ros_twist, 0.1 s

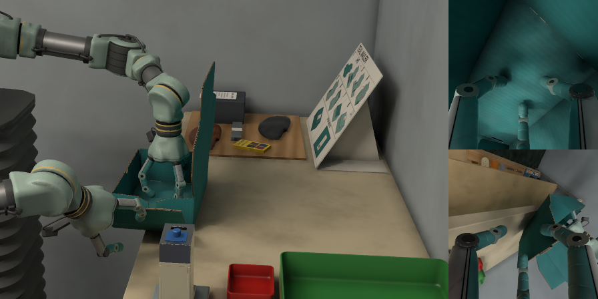R 483 -291 79, 37 70 -61, 7 63 77, 64, tips 0 -39 147, 36 20 146, -34 20 147. L 539 29 16, 1 1 -100, 44 90 1, 59, tips 0 40 145, 34 -19 144, -29 -16 144. Base. Camera 724 -1578 707, -3 94 -34, 100 5 3

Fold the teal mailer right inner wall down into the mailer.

right_twist: {linear: {x: 0.038, y: 0.112, z: 0.060}, angular: {x: 0.05, y: 0.22, z: 0.51}}
right_gripper: {position: 0.063}
right_thumb: {thumb_x: 0.000, thumb_y: 0.000, thumb_z: 0.000}
right_index: {index_x: 0.000, index_y: 0.000, index_z: 0.000}
right_middle: {middle_x: 0.000, middle_y: 0.000, middle_z: 0.000}
left_twist: {linear: {x: 0.000, y: 0.000, z: 0.000}, angular: {x: 0.00, y: 0.00, z: 0.00}}
left_gripper: {position: 0.063}
left_thumb: {thumb_x: 0.000, thumb_y: 0.000, thumb_z: 0.000}
left_index: {index_x: 0.000, index_y: 0.000, index_z: 0.000}
left_middle: {middle_x: 0.000, middle_y: 0.000, middle_z: 0.000}
cmd_vel: {linear: {x: 0.000, y: 0.000}, angular: {z: 0.00}}
